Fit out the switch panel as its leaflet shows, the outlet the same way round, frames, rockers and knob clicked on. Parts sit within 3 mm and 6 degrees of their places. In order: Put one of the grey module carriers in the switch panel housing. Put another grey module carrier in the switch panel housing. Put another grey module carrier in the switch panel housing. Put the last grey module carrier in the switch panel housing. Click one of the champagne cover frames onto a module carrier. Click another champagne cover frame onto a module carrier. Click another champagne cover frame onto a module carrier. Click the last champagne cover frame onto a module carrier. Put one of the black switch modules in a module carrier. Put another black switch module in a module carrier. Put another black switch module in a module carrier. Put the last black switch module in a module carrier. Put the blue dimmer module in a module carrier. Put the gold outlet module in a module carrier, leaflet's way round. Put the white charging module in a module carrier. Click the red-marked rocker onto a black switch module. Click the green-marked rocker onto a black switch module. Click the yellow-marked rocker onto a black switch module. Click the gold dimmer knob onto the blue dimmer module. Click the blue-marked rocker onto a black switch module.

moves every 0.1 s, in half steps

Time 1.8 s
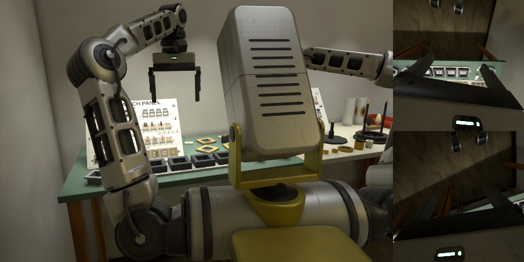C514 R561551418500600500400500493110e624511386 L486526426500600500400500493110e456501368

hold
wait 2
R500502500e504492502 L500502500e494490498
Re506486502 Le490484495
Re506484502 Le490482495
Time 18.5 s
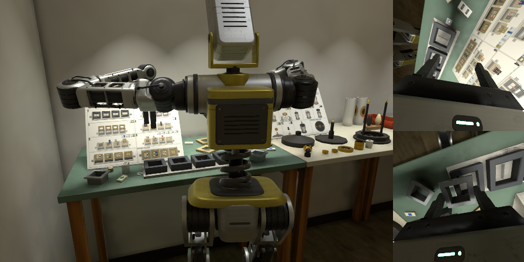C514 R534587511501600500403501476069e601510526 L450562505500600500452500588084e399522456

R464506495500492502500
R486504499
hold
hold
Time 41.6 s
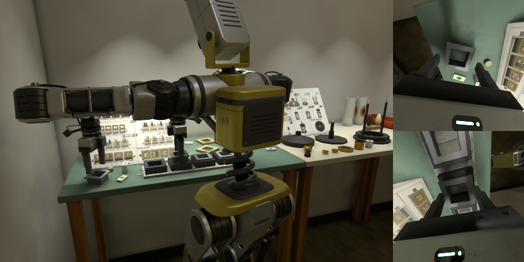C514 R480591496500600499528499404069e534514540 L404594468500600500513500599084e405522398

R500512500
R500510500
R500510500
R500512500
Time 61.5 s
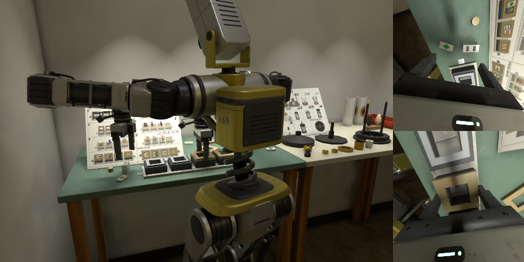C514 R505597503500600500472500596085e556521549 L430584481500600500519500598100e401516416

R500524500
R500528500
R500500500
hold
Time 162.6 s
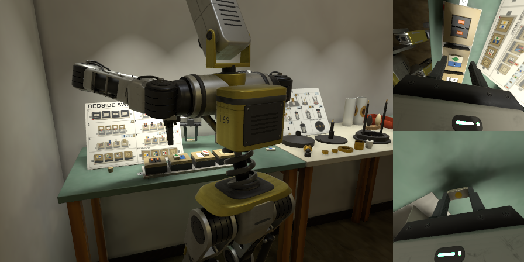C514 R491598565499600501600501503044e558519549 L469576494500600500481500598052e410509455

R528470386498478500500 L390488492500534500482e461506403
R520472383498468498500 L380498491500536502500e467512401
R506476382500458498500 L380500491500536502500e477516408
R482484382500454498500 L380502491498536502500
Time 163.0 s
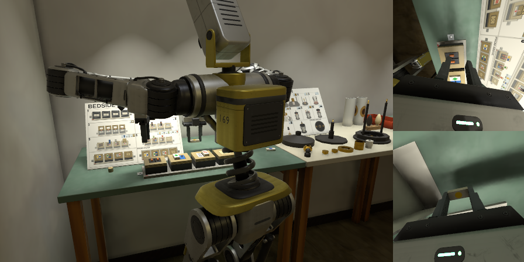C514 R496591540500600501596500526044e563512549 L444575492500600500507500600034e402511434

R460490389498452500500e435484485 L382500492500536500500
R439492395498444500500e417494480 L380502491500536500500
R429494405500436500500e410504473 L382502492500536502500
R428498417500430500500 L394500494500534502500
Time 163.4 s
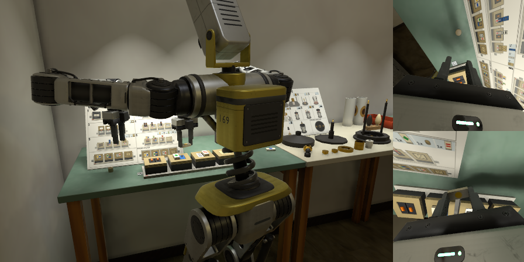C514 R484589517500600501577500564044e546510545 L418575490501600500533500594034e401515420

R429498425498428500500 L410500496500528502500
R431498433498428500500 L436500495500520502500
R432498439500428502500 L460500497500514502500
R434498441500426502500 L482500501
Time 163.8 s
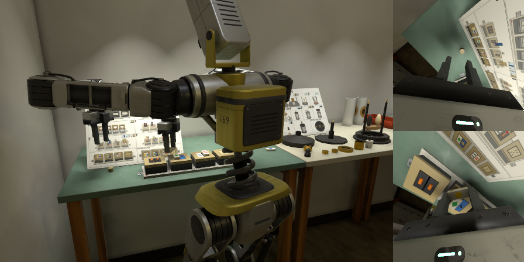C514 R470589503501600500538500593044e529514536 L404575489500600500547500588034e401516417

R436498445500428502500
R439500450500436502500 L500500500
R449500456500444500500
R464502469500460500500
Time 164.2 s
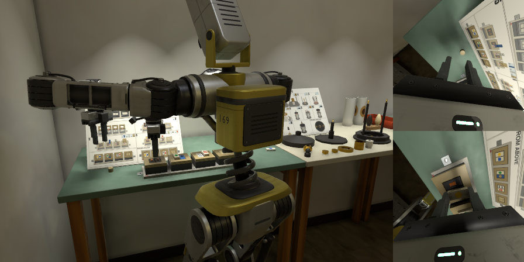C514 R456589490501600500482500598044e516518525 L403575489500600500549500587034e401516417

R481506483500478502500
R492504493500490502500
hold
hold
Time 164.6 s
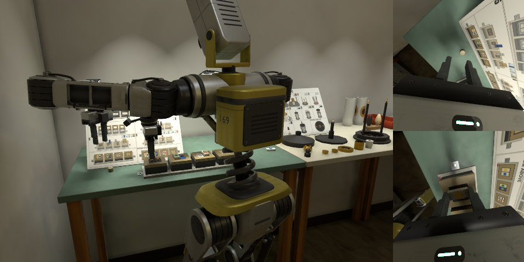C514 R453590487500600500472500596044e514519522 L403575489500600500549500587034e401516417

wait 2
R500502502
R500508502
R500512500
R500512500
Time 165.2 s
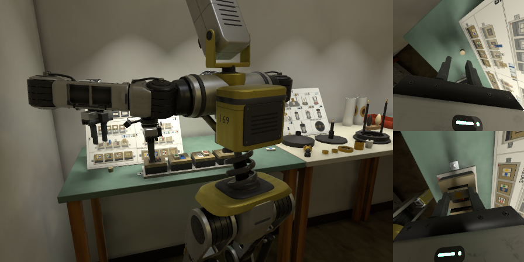C514 R453591488500600500472500596044e514520522 L403575489500600500549500587034e401516417

R500510500
R500510500
R500512500
R500512500
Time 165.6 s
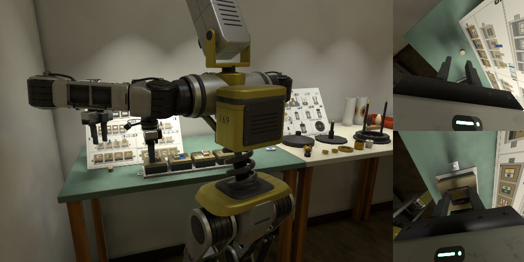C514 R453593488500600500472500596044e514521522 L403575489500600500549500587034e401516417

R500510500
R500516500
R502520500
R502524500
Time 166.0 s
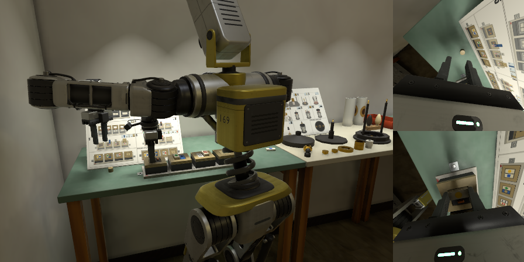C514 R453594488499600500472500596044e514521522 L403575489499600500549500587034e401516417

R498500500500500500500
R500500500
R500502500
hold
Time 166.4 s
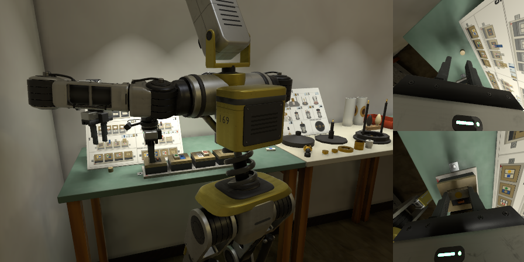C514 R453594488499600500472500596044e514521522 L403575489500600500549500587034e401516417

hold
hold
R500502500500500498510
R502502500500500498508
R502500500
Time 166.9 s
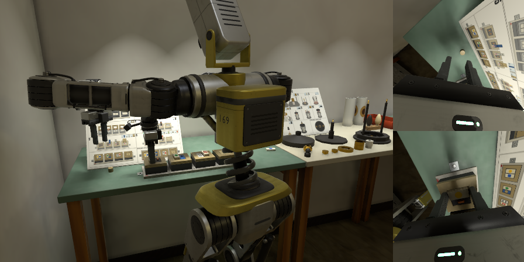C514 R453594488500600500472500596052e514521522 L403575489500600500549500587034e401516417

R500488500 L508500503
R500476500 L518500507
R519468509500496500500 L523510510
R545468519500490500500 L523524510
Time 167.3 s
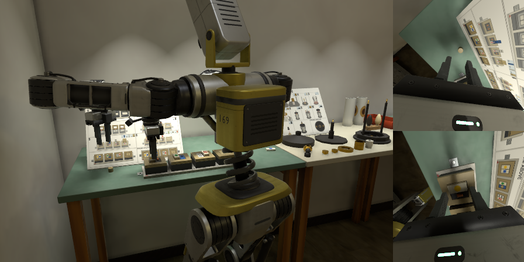C514 R456589489500600500470500595052e515518524 L406576490500600500549500587034e401516418

R572476531500480500500 L520544507
R597488541498474500500 L512562505
R611496548498470500500 L506568502
R615500548500470500500 L504562500
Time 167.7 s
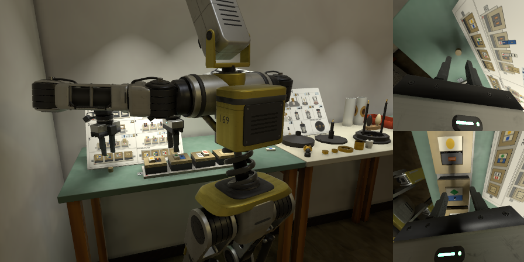C514 R478586498499600500451500587052e532514538 L409589491500600500549501587034e401520421

R615502548500470498500 L500550500
R615502548500470498500 L498536500
R617500549500468498500 L500520500
R617500549500468498507e625492523
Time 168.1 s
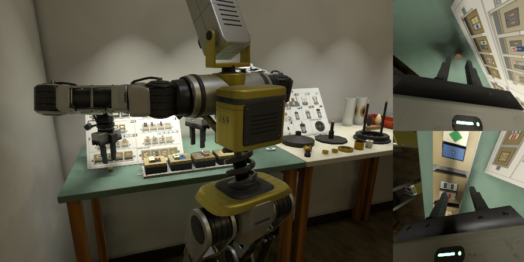C514 R503586509499600500432500574053e557512548 L409596491500600500549500587034e401522422

R615500548500470498500e632492511
R615502550500470498500e641496498
R617502551500468498500e650502483
R617500551500468498500
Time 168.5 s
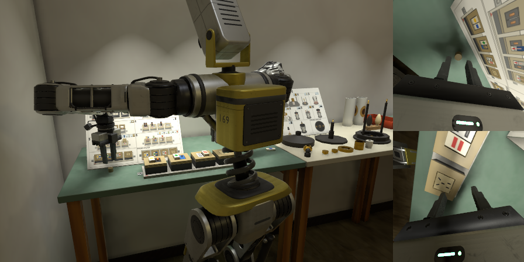C514 R528586520499600500417500556059e588511548 L409596491500600500549500587034e401522422

R617500549500470498500
R615502548500470498500
R617500551500470498500
R617500551500468498500
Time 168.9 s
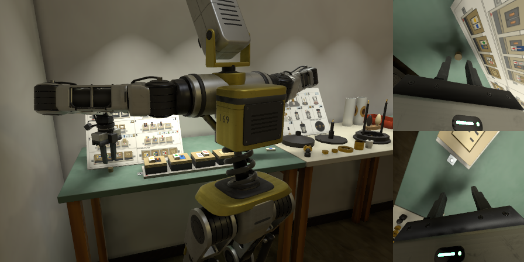C514 R553586531499600500407499536059e621517532 L409596491500600500549500587034e401522422

R617502551500468498500
R617502551500470498500
R617502551500470498500e555544398
R615504548500470496500e541544411
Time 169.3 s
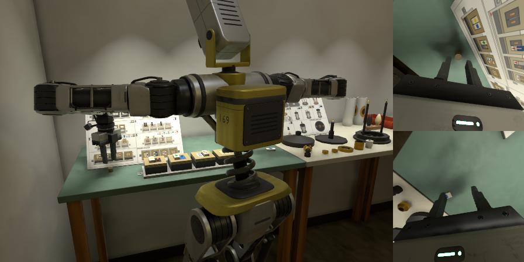C514 R575586541499600500401499516059e640527508 L409596491500600500549500587034e401522422

R599520541500474498500e525528434
R576538532500480498500e513512459 Le500494500
R547544519500488498500
R519538509 L500500500
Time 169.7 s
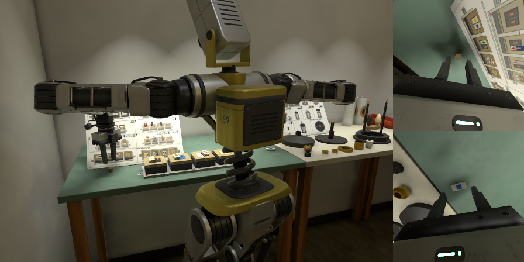C514 R591592548500600499400500501059e643531498 L409596491500600500549500587034e401521422

R506524502
hold
hold
L500512500
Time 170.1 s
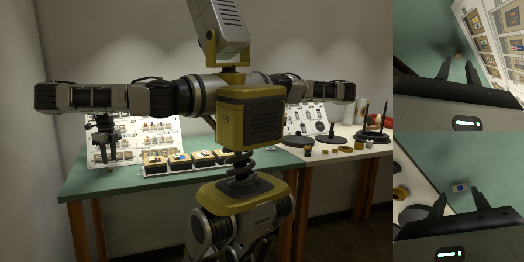C514 R592595548500600499400500501059e643531498 L409596491500600500549500587034e401521422

L500524500
L500532500500498498500
L500534500
L500532500
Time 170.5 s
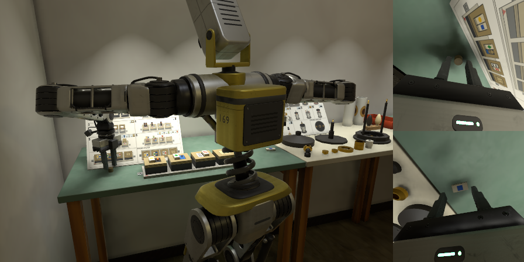C514 R592595548500600500400500501059e643531498 L409603491501600500548500588034e401524424

L500526498
L500514500
L500504500500500502475
hold
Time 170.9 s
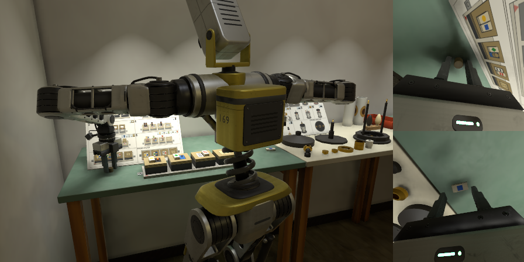C514 R592595548500600500400500501059e643531498 L409606491500600500548500588021e401525424

hold
hold
L500498500
L500486500
L502470500
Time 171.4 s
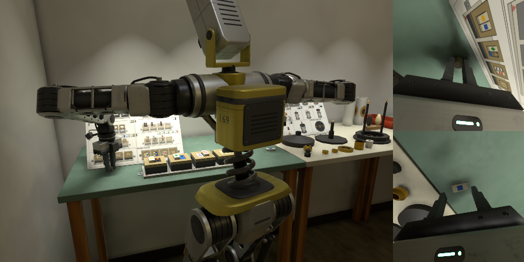C514 R592595548500600500400500501059e643531498 L409605491500600500548500588019e401524424

L506446500
L514428501500496500500
L538432501500488498500e500476494
Re500502500 L566446505500480498500e501476510
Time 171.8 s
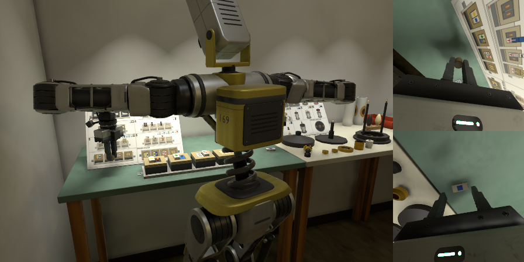C514 R592595548500600500400500501059e643530499 L413591491500600501544500590019e401520422

L594470507498472500500
L612488508498466500500
L618498508500464500500
L620502507500464498500
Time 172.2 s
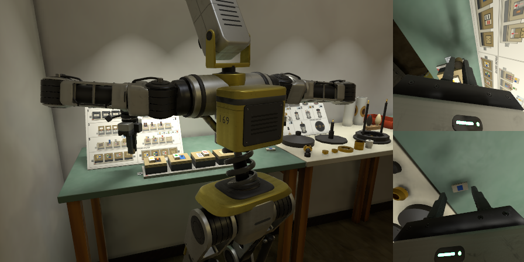C514 R592595548500600499400500501059e643531498 L433587493500600500525500597019e401518432

L620500507500464498500e518492584
L620500509500464498500e525490592
L620500509500462498500e533494597
L618500506500462498500e545500599
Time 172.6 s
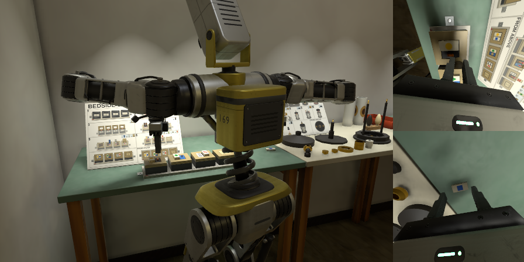C514 R592595548500600500400500501059e643530499 L463587495500600500494500600019e407517452

L606500506500468500500
L588502506500474500500
L558504504500480498500
L532506502500488498500
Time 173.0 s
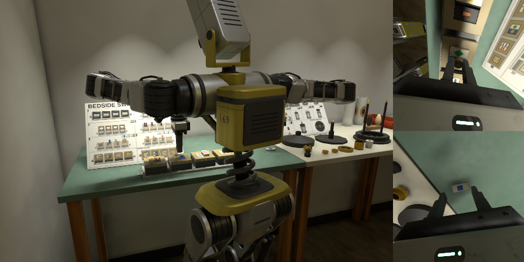C514 R592596548500600499400500501059e643531499 L482588496500600500474500597019e417517469

L514504501
hold
hold
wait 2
L500502500
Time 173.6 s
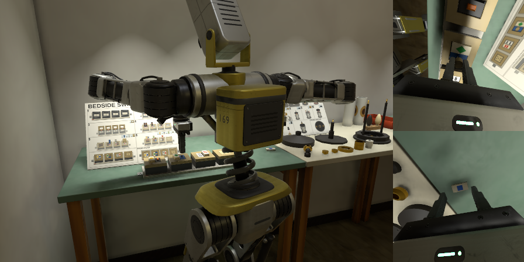C514 R592595548500600500400500501059e643531498 L483588496500600500472500596019e418518470

L498506498
L498510498
L498512498
L498512500
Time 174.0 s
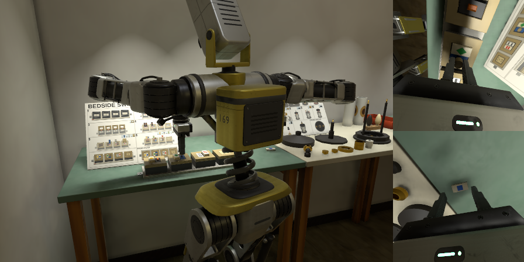C514 R592595548500600500400500501059e643531498 L483590496500600500472500596019e418519470

L500512500
L500510500
L500510500
L500512500
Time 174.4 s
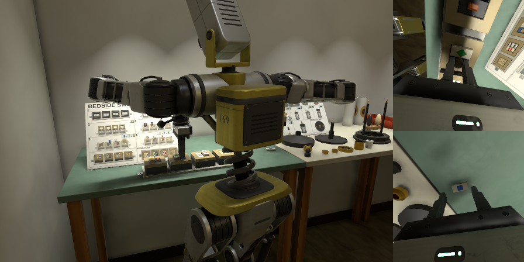C514 R592595548500600500400500501059e643531498 L483592496500600500472500596019e418521470

L500512500
L500514500500500502500
L500518500
L498522498
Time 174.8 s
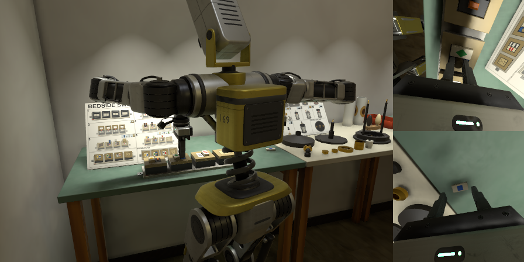C514 R592595548500600500400500501059e643530499 L483593496499600500472499596019e418521471

L500500502500500500500
L498498500
hold
L500500498
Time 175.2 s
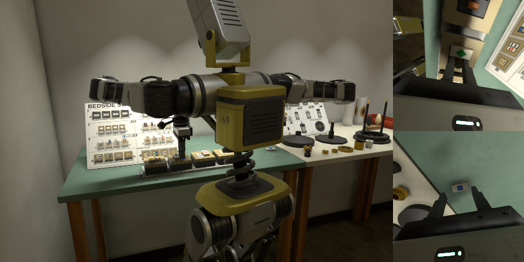C514 R592596548500600499400500501059e643531499 L483593496500600501472499596019e418521471

hold
hold
R500502500
R498512502
R496526504500498500500
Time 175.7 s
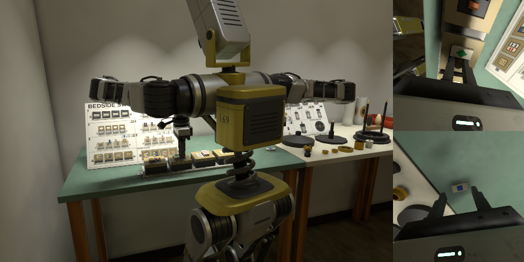C514 R592596548500600500400500501059e643530499 L483593496499600500472499596019e418521471

R498538504
R498542504
R498536502
R500528502
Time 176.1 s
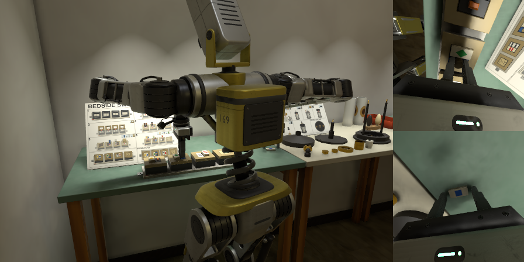C514 R591604549500600499400500500059e642529503 L483593496499600500472499596019e418521471

R500514502502500500500
R500504500502500500474 L498500500500500500510
L498500500500500500508
hold
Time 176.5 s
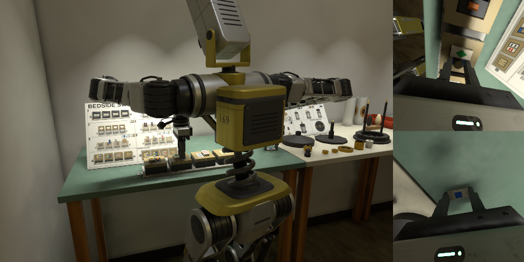C514 R591607549500600500400500500044e642528503 L483593496500600500472499596027e418521470

hold
R500498500 L502498500
R500486500 L500488500
R498468500 L500472498
R496442498500498500500 L496446498
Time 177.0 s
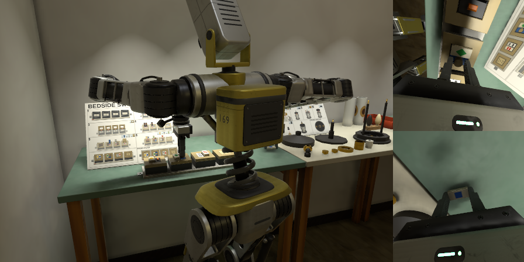C514 R591603549500600501400500500044e642529502 L483590496499600500472499596027e418520470

R488424495498496500500 L486430495
R467424486498488500500 L463432487
R442436474500476500500 L437446479498500500500
R415462462500466500500 L412470472
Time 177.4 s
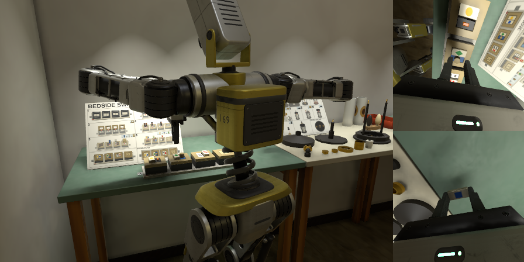C514 R584588546500600501401500490044e642528503 L475576493500600500472500596027e412512460

R395486454498458500500 L394490464e444502382
R385498452498454500500 L388498462e453510372
R385500450500454500500 L388500462e467514371
R387500448500454502500 L388502462e481518376
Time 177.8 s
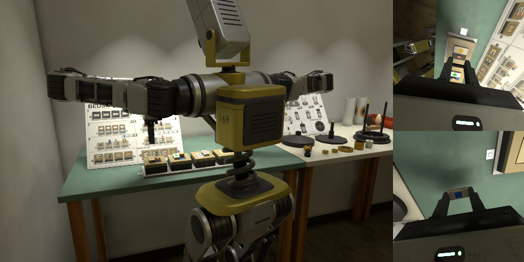C514 R560586535501600500410501457044e630521524 L451574485500600500472500596027e402514433

R385500448500454502500 L386500462e493518381
R385500450500456502500 L387500460
R385500450498456502500e356474578 L388500462
R383500451498454502500e349478561 L400500465
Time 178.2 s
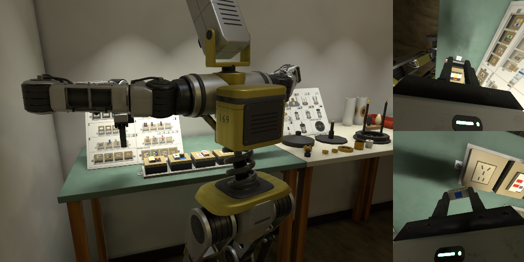C514 R535586523500600500429501429044e602514544 L427574476500600500472500596027e402519408

R383500451500454502500e349486543 L416500470
R383500449500454502500e352492525 L439500480
R385500450500454502500 L463502489
R383500451500456502500 L482500495
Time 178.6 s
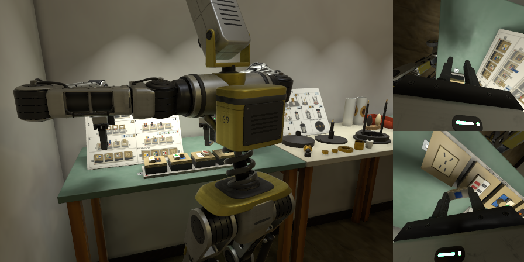C514 R510586512500600500459501409044e568512550 L413575471500600500472500596027e404521399

R383498451500456502500
R383498451500454502500 L500500500
R383500451500454502500
R383500453500454502500
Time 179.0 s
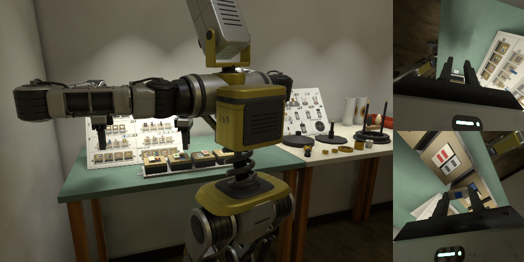C514 R488586502500600500488500401044e541515543 L412574471500600500472500596027e405521399

R385500454500456502500
R395504458500460502500
R412510466500466502500
R441516480500478502500
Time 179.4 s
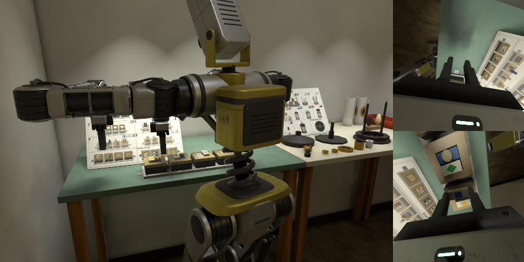C514 R463587490501600500522500403044e521519530 L412575471500600500472500596027e404521399

R471520492500488502500
R490514501
hold
hold
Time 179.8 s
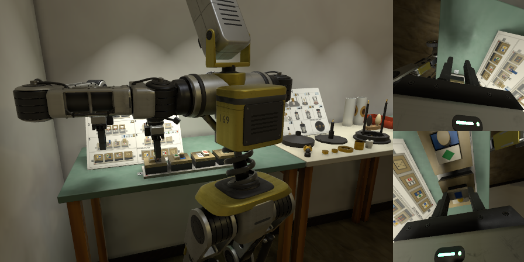C514 R459589489500600500528500404044e519521528 L412575471500600500472500596027e404521399

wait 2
R498502500
R498508500
R500512500
R500512502
